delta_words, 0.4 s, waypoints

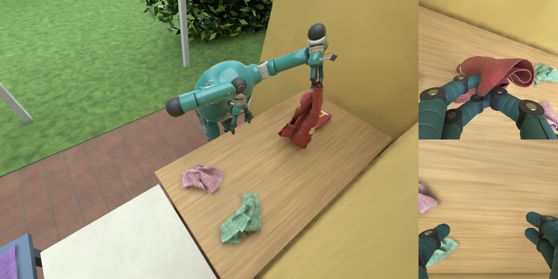R 182 740 724, 17 98 -11, 71 -4 70, 99, tips 0 -59 146, 12 56 147, -12 56 147. L 522 544 807, 14 82 -55, -70 -31 -64, 0, tips 0 -2 142, 12 -14 146, -12 6 141. Base. Camera 1763, 2 76 65, 100 -2 0

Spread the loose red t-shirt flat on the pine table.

R right 31 up 19 near 3 tipnear 7 ccw 7 tipright 9 close 27t500511500i500482500m500482500 L right 2 up 1 near 10 tipnear 1 ccw 8 tipleft 6t500476483i500524488m500512492 B500499500
